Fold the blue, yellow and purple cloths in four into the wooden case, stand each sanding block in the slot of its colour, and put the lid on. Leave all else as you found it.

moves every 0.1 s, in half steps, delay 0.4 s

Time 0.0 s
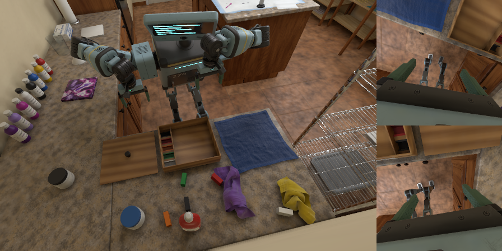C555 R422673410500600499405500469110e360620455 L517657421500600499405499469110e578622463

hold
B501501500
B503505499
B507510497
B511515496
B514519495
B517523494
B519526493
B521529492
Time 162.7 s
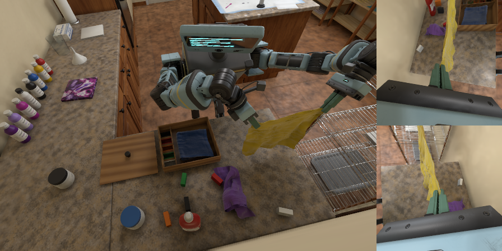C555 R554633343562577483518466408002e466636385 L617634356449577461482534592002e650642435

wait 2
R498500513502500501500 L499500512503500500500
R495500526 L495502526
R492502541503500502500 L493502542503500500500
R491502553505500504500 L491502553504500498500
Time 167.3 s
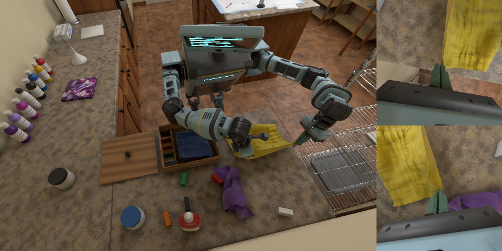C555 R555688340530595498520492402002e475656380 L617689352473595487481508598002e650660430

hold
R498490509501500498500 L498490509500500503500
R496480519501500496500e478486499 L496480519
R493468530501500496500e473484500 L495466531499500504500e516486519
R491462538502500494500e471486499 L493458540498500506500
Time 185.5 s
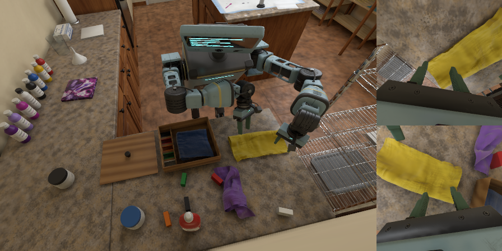C555 R560691375509588453425475438054e479641384 L600693351500600505422497562054e633651417

R531506505498526486500e533500509 L470508503500466497500
R531506505497524488500 L469506502501466498500
R530506507495524486500 L469506502500464500500
R530508507496524485500 L470508503498464499500e488494493
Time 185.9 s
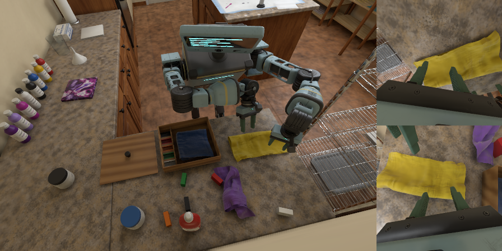C555 R566692378509586449413482455054e486642385 L593693352500600504408498538054e630651416

R531506505498524486500 L470508503500466497500
R524506505498520489500 L478504503498472499500
R516504502498514493500 L483504503500480500500
R509500502 L492502501500490500500
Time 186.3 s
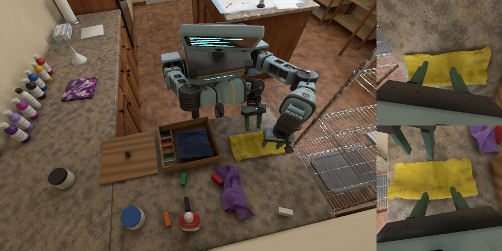C555 R572693379507583445404491473054e494643387 L587695352500600504401499512054e628652414

hold
R500500500
L501500498500500500500
hold
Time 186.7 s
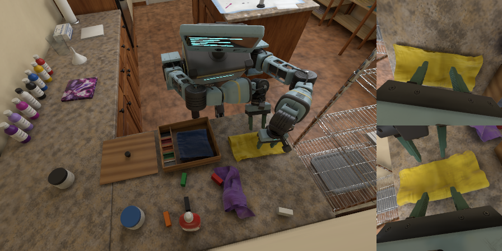C555 R578695380506582443401499488054e500645390 L582696353500600503400500490054e625651413

L500502500
R500506497 L499506502
R498514496501498498500 L499512502500498500500
R498522493 L499522502500496500500
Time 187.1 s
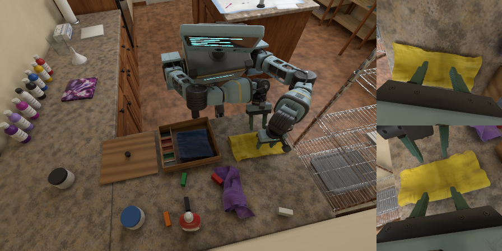C555 R578695380506582443401499489054e500645390 L581696353500600503401500489054e625651413

R497526490500496500500 L499530502502496501500
R497528490500496500500 L499532504502496501500
R497530490501496498500 L499530504500496500500
R498530493 L498530503
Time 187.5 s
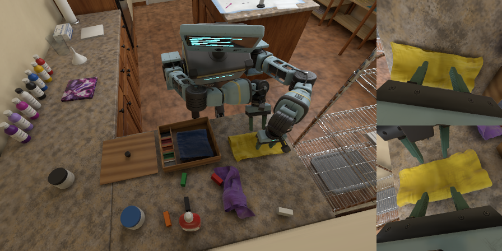C555 R578697379507582443401500488054e500645389 L581698353500600503401501488054e625652413

R498530496e501510498 L499530502500498500500
R498524499 L502524501e503508500
R500516500 L502516501e503500502
L500504500
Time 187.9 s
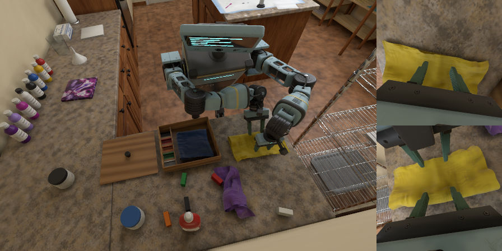C555 R577704377509582444401501485054e498650387 L581706354500600504401500485054e627656413

hold
L500502500
R502500501
hold
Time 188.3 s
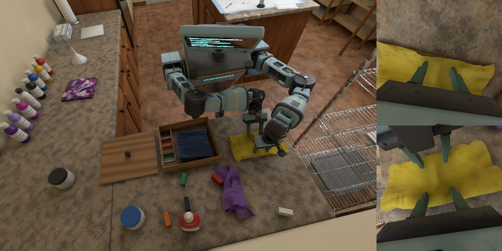C555 R577708377509582444401501485054e498651387 L581710354500600504401500484054e627657413

R501502498 L500502500
R500504497 L500506500
R500506497 L500506500
R500504497 L500506500
